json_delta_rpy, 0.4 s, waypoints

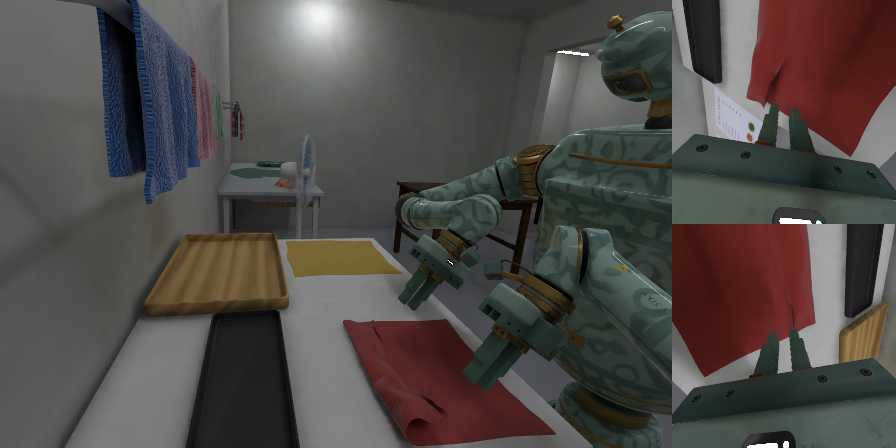R 438 -107 68, 57 0 -82, 82 0 57, 16. L 435 117 68, 57 1 -82, -82 0 -57, 16. Base. Camera 737 476 386, -23 -94 -26, -97 22 6

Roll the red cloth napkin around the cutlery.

{"right": {"position": {"x": -19.5, "y": 2.1, "z": 10.7}, "rotation": {"roll": -0.1, "pitch": 7.6, "yaw": 0.1}}, "left": {"position": {"x": -19.8, "y": 0.6, "z": 7.3}, "rotation": {"roll": 0.4, "pitch": 7.7, "yaw": 0.4}}, "base": {"forward": 0.0, "left": -0.1, "turn_left": 0.0}}
